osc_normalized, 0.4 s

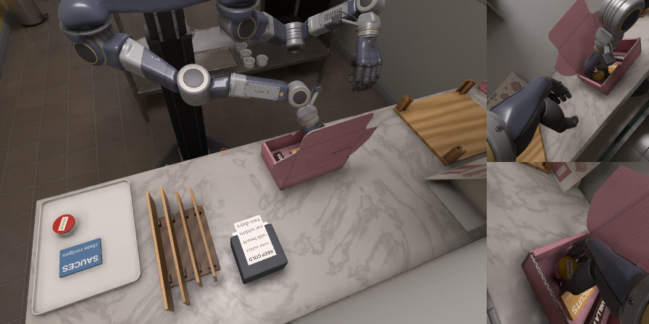R 450 386 847, 2 1 -100, 82 57 2, 45, tips 14 17 124, 21 76 125, 4 77 125, -13 71 122, -28 73 109. L 329 541 1007, 16 -6 -99, -93 34 -17, 42, tips 15 -18 124, 21 -75 126, 4 -76 125, -13 -76 122, -27 -78 109. Base. Camera 858 -52 1567, -52 20 -83, 33 94 3

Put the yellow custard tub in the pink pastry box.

[0.000, 0.000, 0.000, 0.000, 0.000, 0.000, -0.03, 0.001, -0.124, 0.019, 0.000, 0.083, 0.007, -0.001, 0.065, 0.007, 0.000, 0.018, 0.001, -0.001, 0.015, 0.000, 0.000, 0.000, 0.000, 0.000, 0.000, 0.000, 0.13, 0.000, 0.000, 0.000, 0.000, 0.000, 0.000, 0.000, 0.000, 0.000, 0.000, 0.000, 0.000, 0.000, 0.000, 0.000, 0.000, 0.000, 0.000]
